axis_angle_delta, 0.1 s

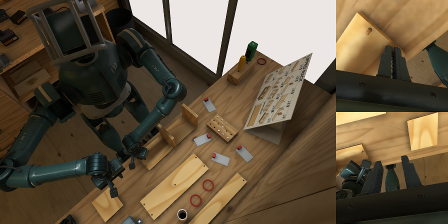R 433 -222 258, 0 0 -100, -1 -100 0, 34. L 347 -82 38, 1 0 -100, -86 -51 0, 4. Base. Camera 766 -147 1147, -40 28 -87, 68 73 -8

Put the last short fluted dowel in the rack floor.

right position: 0.0 0.0 0.0
left position: 0.0 0.0 -0.7; rotation: 0.32 -0.88 0.35 0.2; gripper: 0.0
base: 0.0 0.0 0.0
